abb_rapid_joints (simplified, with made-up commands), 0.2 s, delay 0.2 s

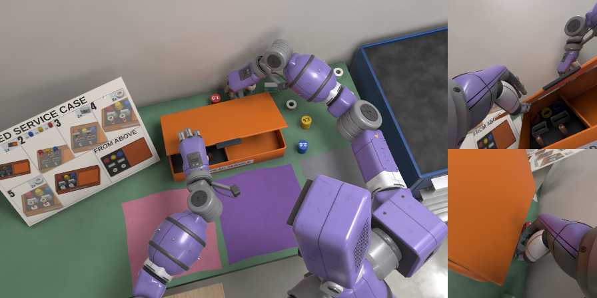R joints 113 34 -56 58 88 -76 -46, 690 -204 34, 12 -6 -99, 47 88 0, 14, tips 15 30 124, 24 59 126, 6 59 125, -10 40 66. L joints 132 49 -87 123 30 -52 73, 594 39 162, 57 -27 -78, -70 33 -63, 21, tips 15 -29 124, 21 -65 126, 4 -65 125, -12 -65 121. Torso joints 305. Base. Camera 114 297 1300, 33 -25 -91, -64 -77 -3
T_ROB_R: MoveAbsJ [113.1,34.4,-56.4,58.3,87.5,-75.5,-46.4], v10, fine, tool0;
T_ROB_R: g_MoveTo 13.6;
T_ROB_R: Set_thumb [15.4,30.4,124.3];
T_ROB_R: Set_index [24.0,59.2,125.5];
T_ROB_R: Set_middle [6.0,58.7,125.5];
T_ROB_R: Set_ring [-9.9,40.1,66.4];
T_ROB_L: MoveAbsJ [131.7,48.8,-87.2,122.9,30.1,-52.2,73.1], v10, fine, tool0;
T_ROB_L: g_MoveTo 20.7;
T_ROB_L: Set_thumb [15.0,-28.9,124.3];
T_ROB_L: Set_index [21.3,-64.6,125.6];
T_ROB_L: Set_middle [3.7,-64.6,125.2];
T_ROB_L: Set_ring [-12.5,-65.5,121.2];
Set_torso [304.6];
Set_base [0.0,0.0,0.0];

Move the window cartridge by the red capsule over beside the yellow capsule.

T_ROB_R: g_MoveTo 0.0;
T_ROB_R: Set_thumb [16.2,43.9,120.4];
T_ROB_R: Set_index [23.1,54.8,123.6];
T_ROB_R: Set_middle [6.0,54.4,122.6];
T_ROB_R: Set_ring [-9.9,40.1,63.4];
T_ROB_L: MoveAbsJ [131.7,48.7,-87.2,122.8,30.2,-52.2,73.1], v10, fine, tool0;
T_ROB_L: g_MoveTo 19.4;
T_ROB_L: Set_thumb [15.0,-29.9,124.3];
T_ROB_L: Set_index [21.3,-64.2,125.6];
T_ROB_L: Set_middle [3.7,-64.5,125.1];
T_ROB_L: Set_ring [-12.5,-65.0,121.2];
Set_base [-0.1,-0.1,0.0];
